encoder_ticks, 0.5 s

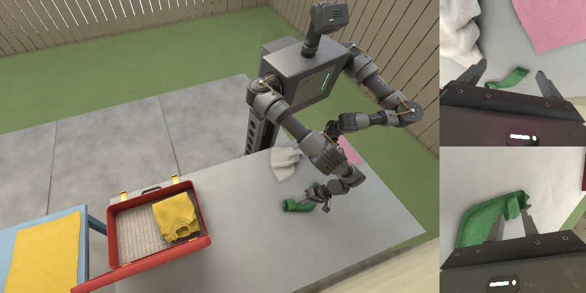R joints 86 -4 -138 75 -78 19 14, 463 -214 62, -27 -51 -82, -39 -71 58, 36. L joints 77 8 -110 129 -69 -43 150, 335 18 101, 21 -31 -93, 82 57 -1, 104. Torso joints 800. Base. Camera 626 -744 1146, -51 26 -82, 49 87 -3
3032,2004,481,2896,1166,2262,2204,36,2923,2136,792,3517,1266,1555,3750,104,800,0,0,2048

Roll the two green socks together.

3110,2191,574,3159,1270,2106,2294,47,2923,2135,792,3517,1265,1555,3752,104,800,0,0,2048
